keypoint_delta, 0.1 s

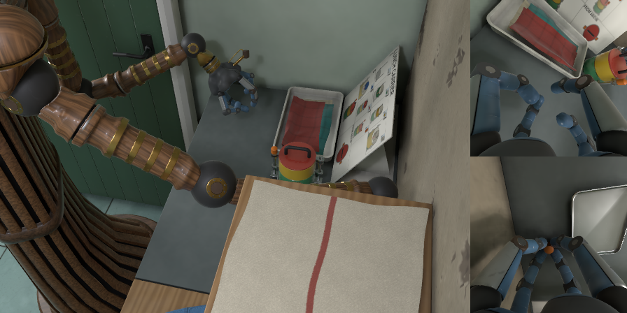R 292 1325 776, 0 100 0, -51 0 86, 17, tips 0 -18 179, 19 0 180, 0 19 181, -18 0 180. L -27 1248 1324, 62 74 -27, 65 -67 -36, 27, tips 0 20 171, 34 0 132, 0 -27 179, -34 0 132. Base. Camera 2155, -5 75 66, 100 6 0

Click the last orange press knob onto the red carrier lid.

R500502500491499512508499484t500507495i488500493m500486492r511500494 L500500500498503501504497498t500499499i500500500m500500501r500500501 B500500500
